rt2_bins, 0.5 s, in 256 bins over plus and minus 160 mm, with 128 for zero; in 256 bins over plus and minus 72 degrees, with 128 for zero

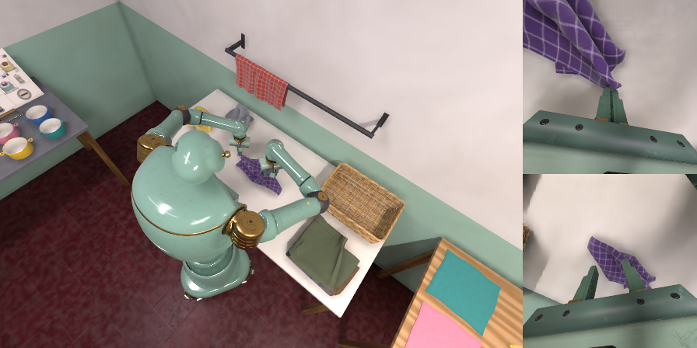R 419 -79 193, 1 0 -100, -76 65 0, 43. L 487 188 66, 0 0 -100, -54 84 0, 2. Base. Camera -155 -414 1288, 43 29 -86, 64 -77 6

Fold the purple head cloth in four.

0 128 127 129 129 128 129 154 127 128 135 128 128 129 255 128 128 128
